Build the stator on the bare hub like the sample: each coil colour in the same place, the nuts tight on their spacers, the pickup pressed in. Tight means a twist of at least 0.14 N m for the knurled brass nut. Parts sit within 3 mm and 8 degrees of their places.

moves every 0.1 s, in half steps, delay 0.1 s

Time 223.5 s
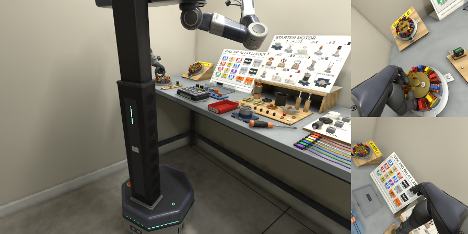C524 R600511576500600500549500587096t515488623i521606624m504606625r487607622l472604602e588510494 L464591659500600500433500425012t518472607i518434608m507456571r490459561l478460555e432565570

L529476445499490498500r500500502l501501503
L542486419500488500500l500500502
L547494407500486500500m500500501r500500502
L548504409500486500500l500500501
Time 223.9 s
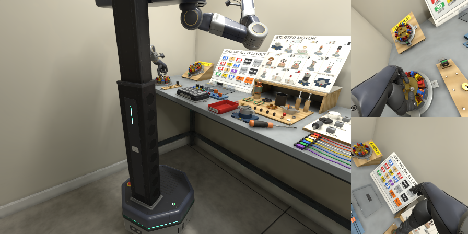C524 R600511576500600500549500587096t515488623i521606624m504606625r487607622l472604602e588510494 L471586646500600500439500421014t518473606i517433608m507456573r490459563l479461558e427565563

L547516416500488500500r500500502
L542530423500490500500
L537542430499494498500
L530540443499496498500r500500501
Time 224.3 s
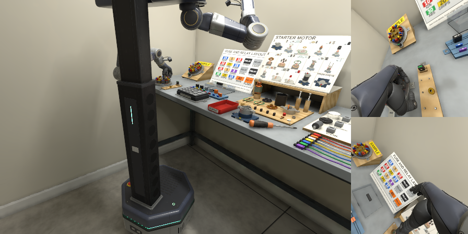C524 R600511576500600500549500587096t515488623i521606624m504606625r487607622l472604602e588510494 L482591627500600500446500416014t518473607i517433608m507456574r490459565l479461559e416563553

L520530459
L512518474
L504508491
hold
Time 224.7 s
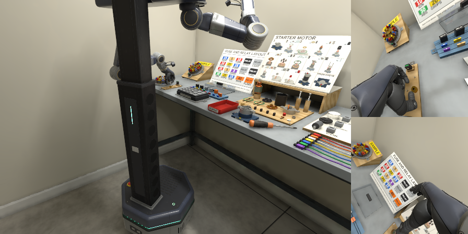C524 R600511576500600500549500587096t515488623i521606624m504606625r487607622l472604602e588510494 L486597620500600500447500415014t518473607i517433608m507456574r491459566l479461559e411562551

hold
hold
hold
L497512499
L496526500
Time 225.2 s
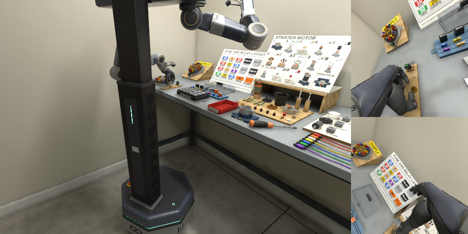C524 R600511576500600500549500587096t515488623i521606624m504606625r487607622l472604602e588510494 L486597620500600500447500415014t518473607i517433608m507456574r491459566l479461559e411562551

L496528500501498502500
L497526499t500496500i501505500
L497514499t500495500
Li501505500
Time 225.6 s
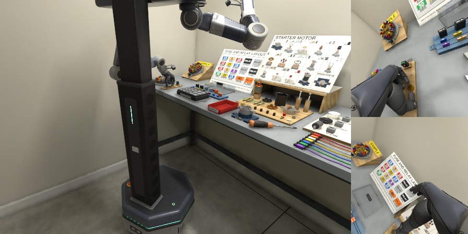C524 R600511576500600500549500587096t515488623i521606624m504606625r487607622l472604602e588510494 L486602620500600500448500415014t518473607i517433608m507456574r491459566l479461559e410562551

Li500505500
Lt500498500i500505500
Lt500499500i500501500
Lt500500499i500502499m500500499r500500499
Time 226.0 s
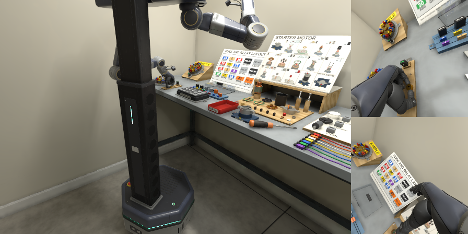C524 R600511576500600500549500587096t515488623i521606624m504606625r487607622l472604602e588510494 L486604620499600500448500415005t518469607i518440609m507456574r491459566l479461559e410562550

Lt500498498i500503497m500500497r499500497l500499498
L499498498l501500497
L499484498t500496498i501505498m500500497r500500497l501499497
L497466499t500497499m500500497r500500497l501499498
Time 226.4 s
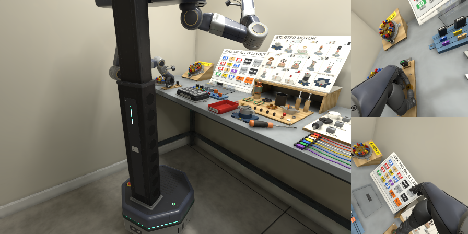C524 R600511576500600500549500587096t515488623i521606624m504606625r487607622l472604602e588510494 L486604620499600500448500415005t518468606i518440607m507456572r490459564l479461557e410562550

L495440503499504498500m500500497l500500498
L491422513500508500500m500500497r500500497l500500498
L476438541498522501500m500500497l500500498
L461466571498540501500
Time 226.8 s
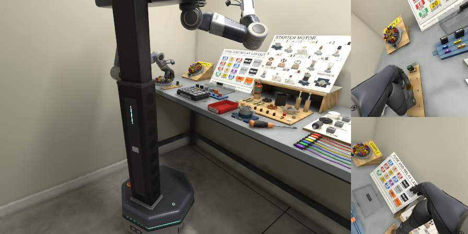C524 R600511576500600500549500587096t515488623i521606624m504606625r487607622l472604602e588510494 L485591621500600500445500416004t518467606i518441608m507456568r490459560l479461555e412563552

L452486587500548500500m500499498r500499498l500499499
L449496590500550500500
L452498587502550499500
L457500580502546499500
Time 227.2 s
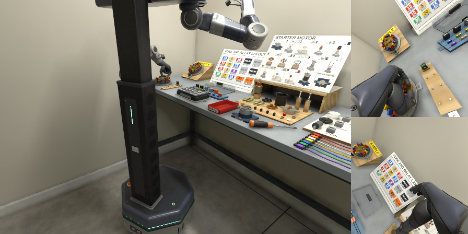C524 R600511576500600500549500587096t515488623i521606624m504606625r487607622l472604602e588510494 L477587636499600499424499435004t518467606i518440608m507456566r490459558l478460553e425565561

L469508554502532499500
L483516524502516499500
L492512506
hold
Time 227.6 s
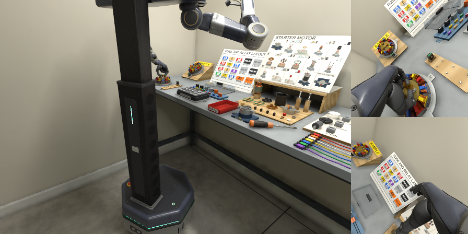C524 R600511576500600500549500587096t515488623i521606624m504606625r487607622l472604602e588510494 L470589651500600500408500460005t518467606i518440608m507455565r490459558l478459553e434564573

hold
hold
hold
hold
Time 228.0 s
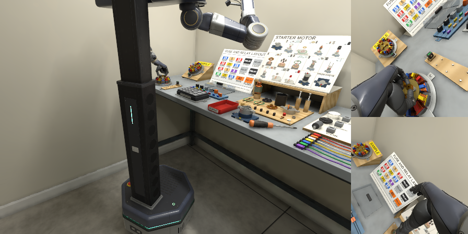C524 R600511576500600500549500587096t515488623i521606624m504606625r487607622l472604602e588510494 L470589652500600500408500460005t518467606i518440608m507455565r490459558l478459553e434564573

L497500499
L498502501
L500506500
L500506500
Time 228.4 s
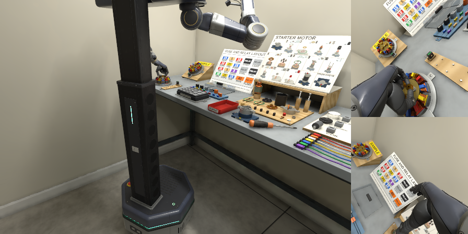C524 R600511576500600500549500587096t515488623i521606624m504606625r487607622l472604602e588510494 L470590652500600500408500460005t518467606i518440608m507455565r490459558l478459553e434564573

L497508499
L497508499
L497508499
L497506499
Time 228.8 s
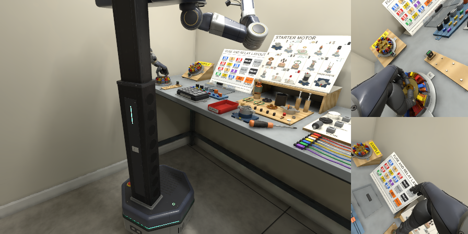C524 R600511576500600500549500587096t515488623i521606624m504606625r487607622l472604602e588510494 L470592652500600500408500460004t518467606i518440608m507455565r490459558l478459553e434564573

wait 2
Lt500498499i501504498m500500499r500499499l500499499
Lt500499500i500501500m500500499r500499500l500500499
Lt500501500i500499500m500500501r500501500l500500501
Lt500502500i500498500m500500501r500501500l500501501
Lt500504500i500497499
Lt500504501i499496500
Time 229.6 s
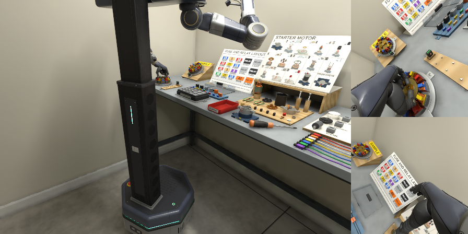C524 R600511576500600500549500587096t515488623i521606624m504606625r487607622l472604602e588510494 L470592652500600500408500460007t518469607i518439608m507455565r490459558l478459553e433564572

Lt500502500i499496500m500500501r500500501
Lm500501504r500500502l501501502
L497496499t500499499m500501505r500499504l501502503
L497480499m500500506r500500504l501502503
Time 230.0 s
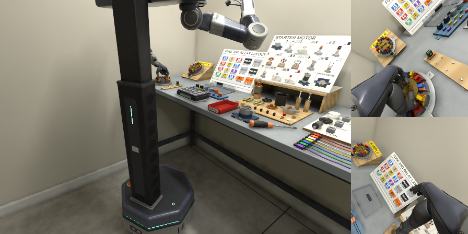C524 R600511576500600500549500587096t515488623i521606624m504606625r487607622l472604602e588510494 L470592652500600500408500460012t518472607i517435608m507456567r490459559l478460554e433564573

L497462504m499500505r500500504l500500502
L496456511l500500502
L496462513r500500502
L496476511m500500501r500500502l501500502
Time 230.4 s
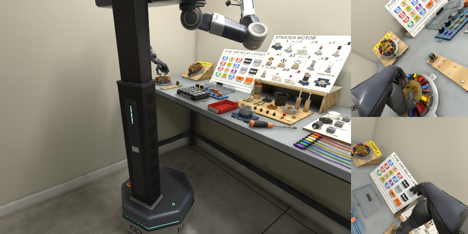C524 R600511576500600500549500587096t515488623i521606624m504606625r487607622l472604602e588510494 L470586653500600500408500460011t518471606i517434608m506456573r490459563l478461557e435564576

hold
Lr500501501
L498500496r500501501l500499501
hold
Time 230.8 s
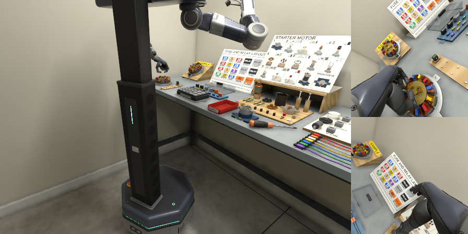C524 R600511576500600500549500587096t515488623i521606624m504606625r487607622l472604602e588510494 L469583655500600500408500460011t518471606i517434608m506457574r490459565l479462559e436563578

Lt513494503i500494503m500501504r500500502
Lt535477500i497466509m499491530r500502514l500501504
Lt545459489i503440501m497449551r496477546l496493529
Lt534447475i508438488m498404531r492426548l486460544
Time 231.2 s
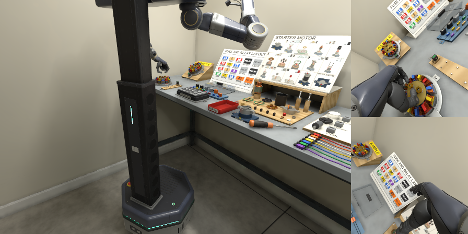C524 R600511576500600500549500587096t515488623i521606624m504606625r487607622l472604602e588510494 L469583654500600500408500460009t533465610i516424614m506457584r491461570l479461561e436563578

Lt507446467i508458481m500405499r492396513l479423523
Lt490462476i507481486l483430500
Lt493482485i504496496m501482487r500473487l496457483
Lt495498500i499511510m500500499r501498498l501489492
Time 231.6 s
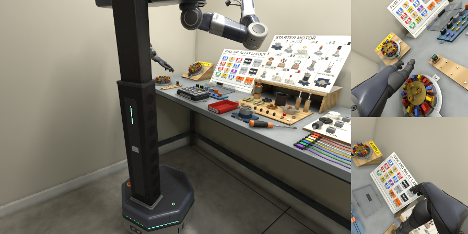C524 R600511576500600500549500587096t515488623i521606624m504606625r487607622l472604602e588510494 L470583654500600500408500460030t564402577i524359600m504355610r482364606l459393598e436563578

Lt498514510i492539526m499536517r502525514l502503502
Lt488529515i491571526m500585506r504567511l506540515
Lt477540509i495579513m501593470r506591477l514572496
Lt467544498i499551501m502563453r506570452l516568467
